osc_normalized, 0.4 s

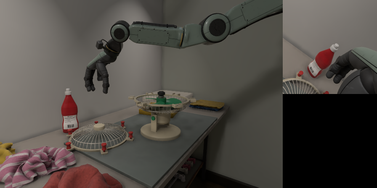R 882 162 241, 1 0 -100, 94 -33 1, 74, tips 19 10 149, 31 102 150, 8 103 150, -14 49 80. Base. Camera 482 812 347, 29 -94 -17, -96 -29 0

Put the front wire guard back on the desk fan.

[0.003, -0.003, -0.226, 0.000, 0.000, 0.000, -0.28, 0.000, 0.000, 0.000, 0.000, 0.000, 0.000, 0.000, 0.000, 0.000, 0.000, 0.000, 0.000, 0.000, 0.000, 0.000]
